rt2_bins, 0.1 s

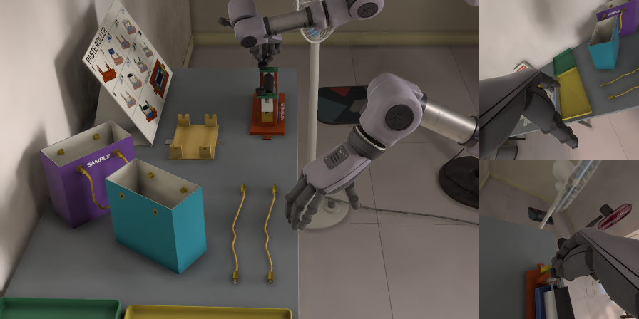R 315 -562 129, -1 -2 -100, -75 -67 2, 0, tips 26 53 117, 21 57 124, 5 57 124, -12 43 56, -28 40 51. L 400 318 286, 0 0 -100, -100 0 0, 96, tips 15 12 123, 26 -105 124, 5 -106 125, -16 -106 122, -40 -102 103. Base. Camera 697 1205 1041, -14 -81 -57, -98 19 -3

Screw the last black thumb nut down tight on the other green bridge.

0 128 128 128 128 128 128 255 128 124 131 128 130 129 128 131 130 128 128 129 128 128 128 128 128 128 128 128 128 0 128 128 128 128 128 128 128 128 128 128 128 128 128 128 128 128 128 128
